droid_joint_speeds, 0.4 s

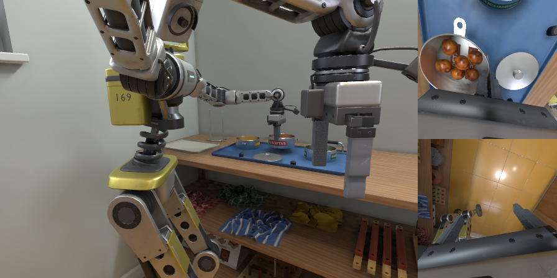R joints -16 117 8 107 112 -74 19, 376 -413 212, 0 0 -100, 0 -100 0, 110. L joints 47 65 -46 88 -106 92 -15, 441 429 81, 0 0 -100, -50 -87 1, 4. Torso joints 415. Base. Camera 239 -756 332, -10 97 -20, 99 10 -4

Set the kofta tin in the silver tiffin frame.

[0.01, 0.00, -0.01, 0.00, 0.00, 0.00, 0.00, 0.00, -0.01, 0.10, 0.03, 0.08, 0.06, 0.02, -0.02, 1.00, 0.000, 0.000, 0.000, 0.000]
